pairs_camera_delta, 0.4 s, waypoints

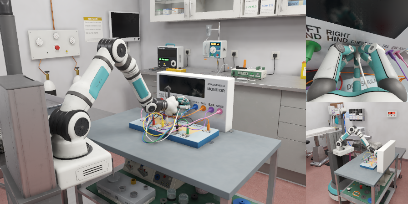R 192 23 1548, 85 3 52, 35 71 -61, 20, tips 0 -18 145, 17 -5 146, 11 14 146, -11 14 146, -17 -5 145. Base. Camera 537, -2 -97 -26

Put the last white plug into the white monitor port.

position x=-6 y=+1 z=-7 rotation rx=+0.0 ry=+0.2 rz=+0.0 grip=+6 thumb thumb_x=+0 thumb_y=-3 thumb_z=+1 index index_x=+3 index_y=-1 index_z=+0 middle middle_x=+2 middle_y=+2 middle_z=+1 ring ring_x=-2 ring_y=+2 ring_z=+1 little little_x=-4 little_y=-2 little_z=+2
